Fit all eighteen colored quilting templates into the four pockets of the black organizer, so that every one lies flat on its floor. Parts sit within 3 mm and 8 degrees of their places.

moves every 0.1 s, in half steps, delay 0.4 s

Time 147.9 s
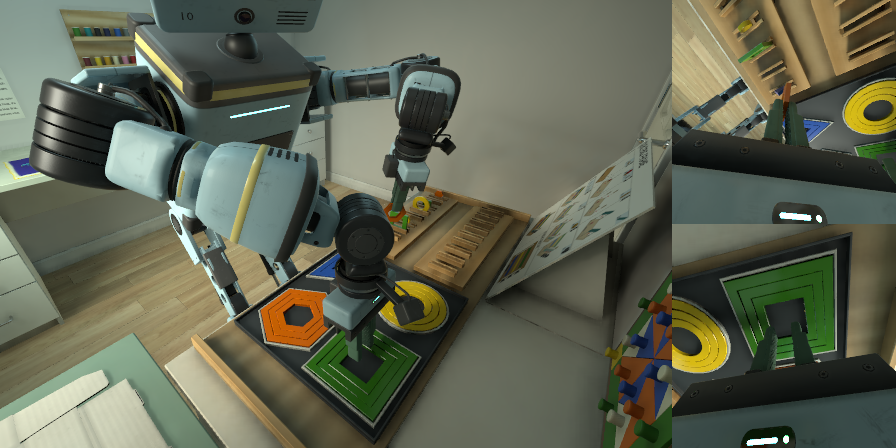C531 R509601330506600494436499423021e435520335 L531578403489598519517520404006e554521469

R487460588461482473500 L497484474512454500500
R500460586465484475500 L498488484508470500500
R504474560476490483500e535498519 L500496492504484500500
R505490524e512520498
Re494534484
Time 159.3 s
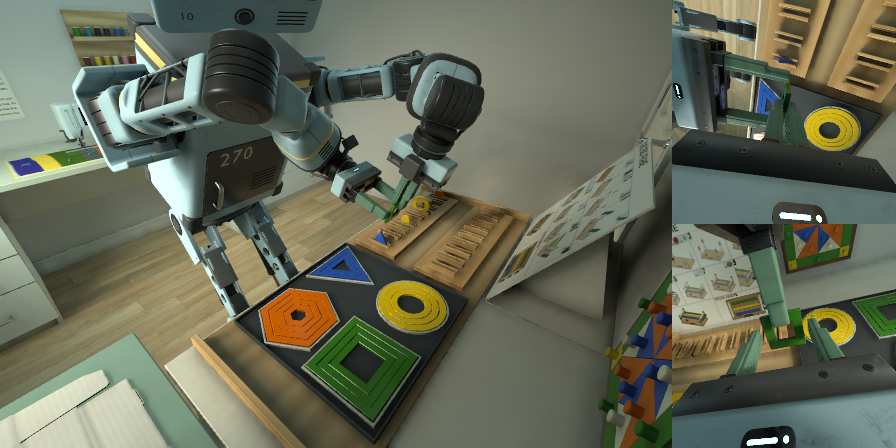C531 R531574392571534438434500425061e467510369 L530571392474594522571534439005e547519458

R500500500500500500500
hold
hold
hold
L500500500500500500515
hold
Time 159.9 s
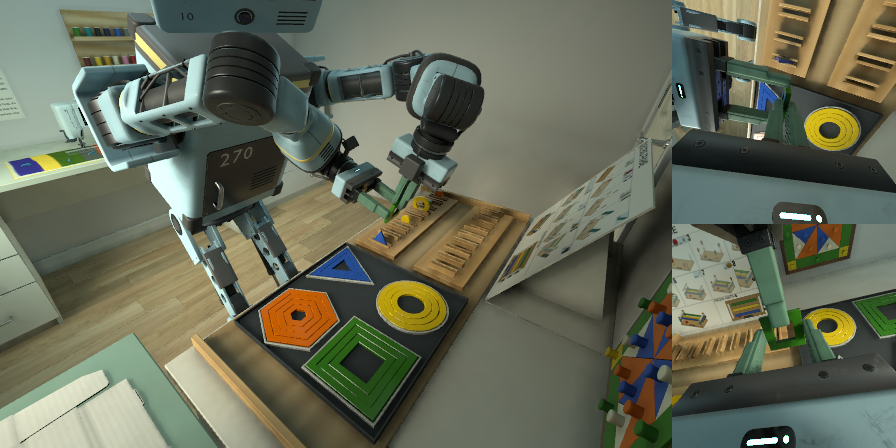C531 R531574392571533438434501425049e467511369 L530571392474594522571534439005e547519458

hold
hold
R498504498 L502496500
R494508494502500502500 L504488500500502500500
R487516480508500510500 L512484510498512500500
R475526455515500518500e465490451 L523488529494526500500
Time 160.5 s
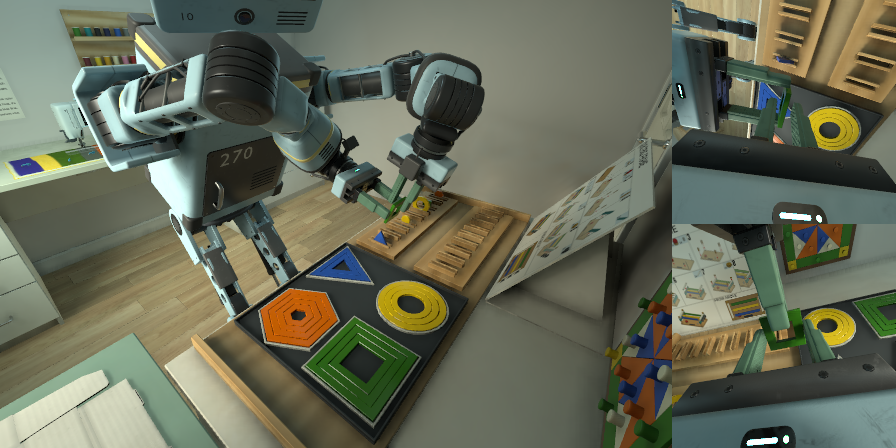C531 R531574392571533438434501425049e467511369 L530571392474594522571534439020e547519458

R466532435523500527500e444486428 L535504551488544500500
R458534419529500533500e421484410 L540522573486560498500
R454534413531500535500e409488409 L544534585484568498500
R453532411531500535500e406490421 L543536589484570500500
R457532411531500537500e410490435 L545536589484570500500
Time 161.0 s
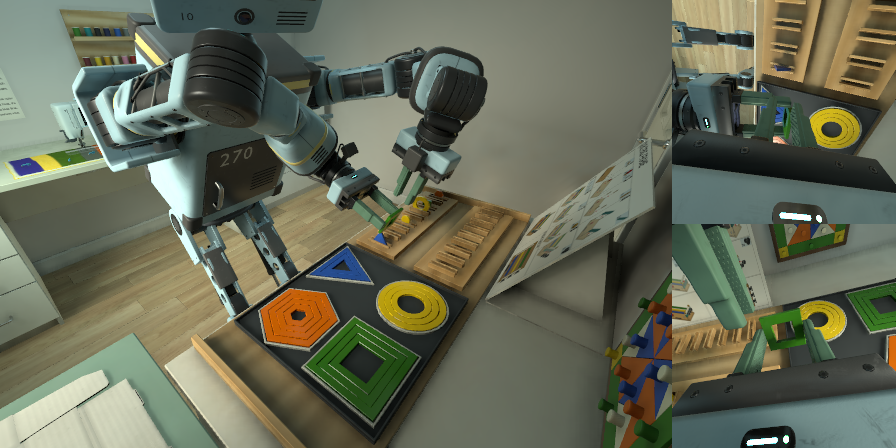C531 R527579385567544441434500425049e464510364 L534569397477595522562532428020e549517460

R465532411533500537500 L544536587482570497500
R473534409533500539500 L544538587482572497500
R481530407533500541500 L544536587484572500500e511518610
R487532410535500541500 L542536585484568500500
R490530414535500539500 L538534579484564498500
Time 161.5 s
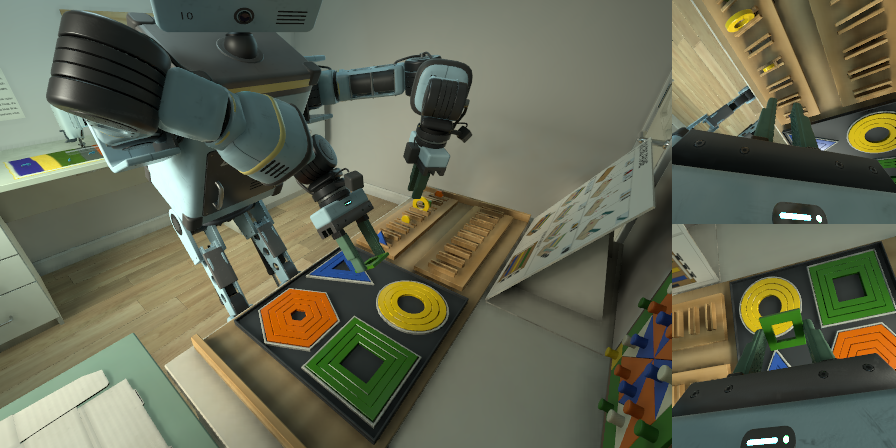C531 R516588361547578459434500425049e441507342 L545578420492598517506517402020e559520484

R490532424533500537500 L532530567488556498500
R492532436525498531500 L523518547492540500500
R495534456517498521500 L513510526496524500500
R499528478508500510500 L506506510498510500500
R498518492502500504500
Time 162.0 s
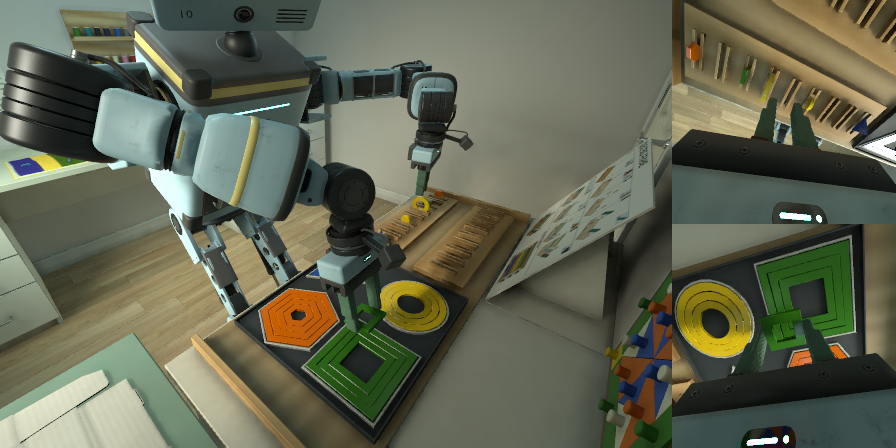C531 R511596336514598488433501425049e432513335 L556588442500600503447503415020e561527515

hold
hold
hold
R498506490 L500506500
R499510482 L500516500
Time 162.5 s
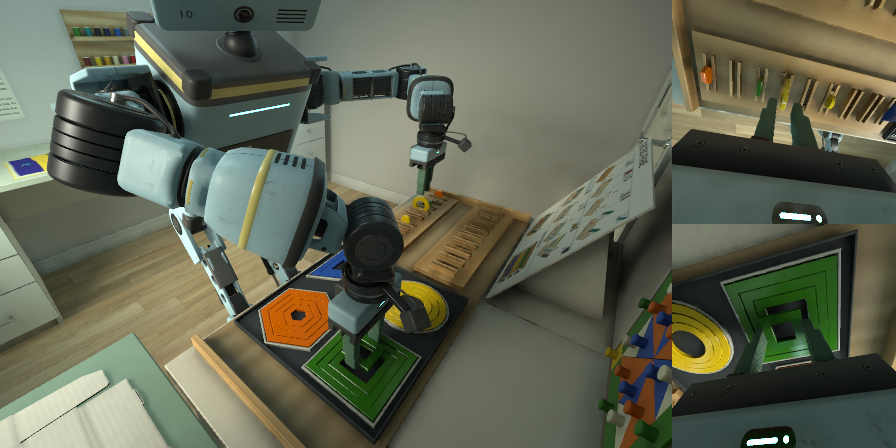C531 R510603329501600500434501425049e437523336 L559590447501600499434500425020e560529525

R498510486 L500524498
R500508496 L500526498
R500506500 L500522500
R500504502 L500516500
L500508500
hold
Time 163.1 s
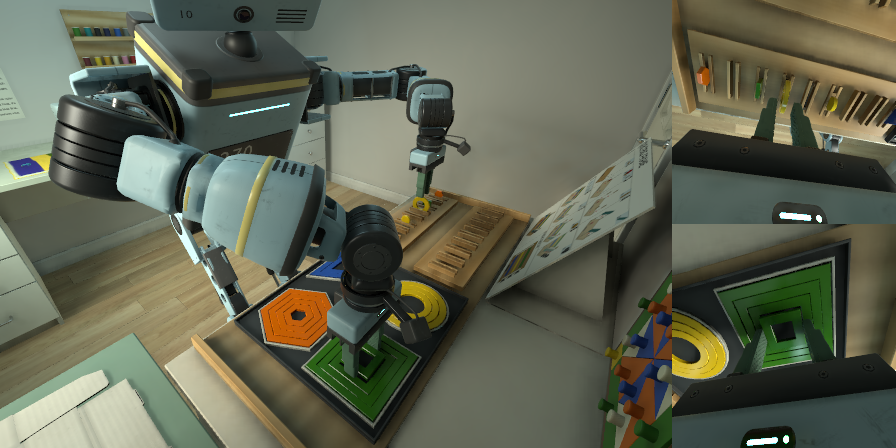C531 R509605326501600500434501425049e437524336 L559592447501600500435500424020e560530524

hold
L500500500500500500480
R500502500
hold
R500502500
hold
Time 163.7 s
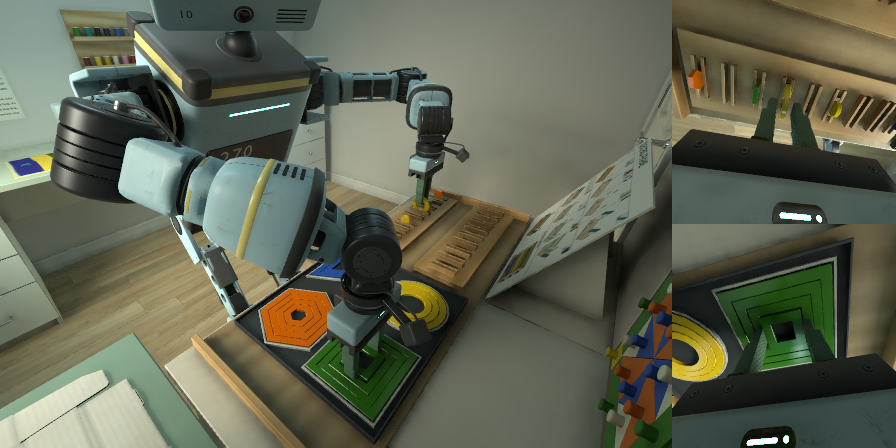C531 R509605326501600500434501425049e437525336 L559596447500600500435500424020e560532524

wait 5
L500492500
R500500500500500500510 L500482498
R500500500500500500505 L498466494502494500500
R500498500 L494454486504484500500e505476480
L487456468508466500500e509474456
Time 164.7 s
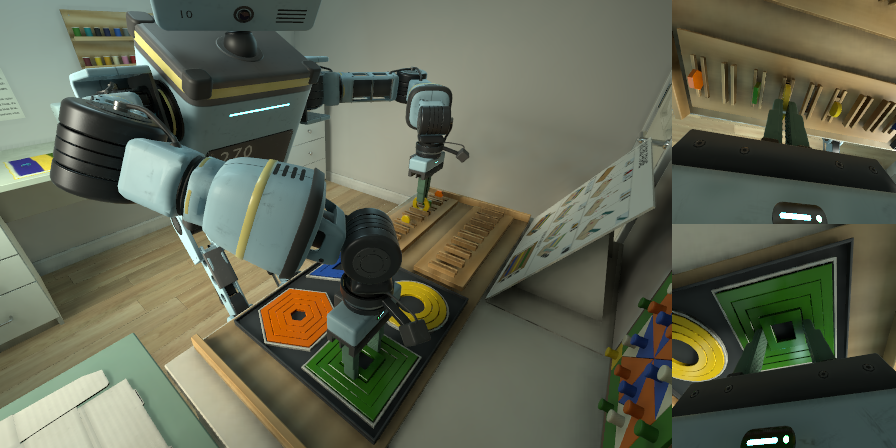C531 R509606326501600500434501425049e437525336 L559596447500600500435500424006e560532524

R498498500 L479464453514450502500e510476426
R500490500 L474472441516438502500
R502482500 L472478435516434500500
R498488504500500500500 L470486435518432503500
R498480508498500496500 L470480433516430502500e493484410
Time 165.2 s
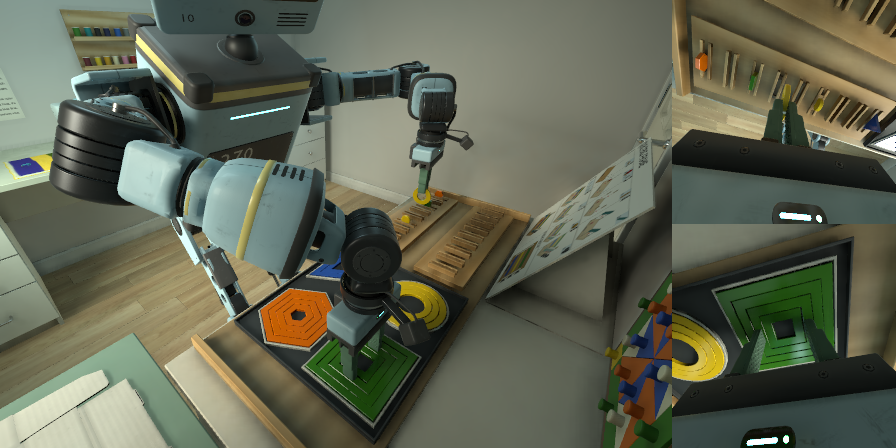C531 R509606326501600500434501425054e437525336 L557587442500600504449504414006e561527519

R493474526490500490500 L470480435516430500500
R489468544483500481500 L470480435516432500500
R486466562477500473500 L472480437514434500500
R482468574475500469500 L472482441514436500500
R480466581473500467500 L470482437514442500500e476490435
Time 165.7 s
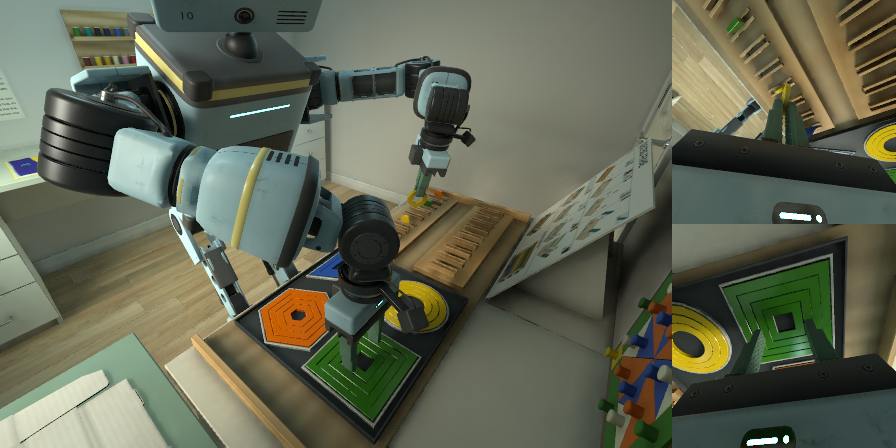C531 R509601328503600498434501425054e435522335 L549581425491598518509519402006e561523494

R479464587471500467500 L464482433514446502500e470486429
R487464592471500465500 L456480429510460500500e466490431
R499462592471500465507 L450480431504478500500e464492431
R517464589473500467500 L456486445502490500500
R536464587473500467500e587492550 L469490461
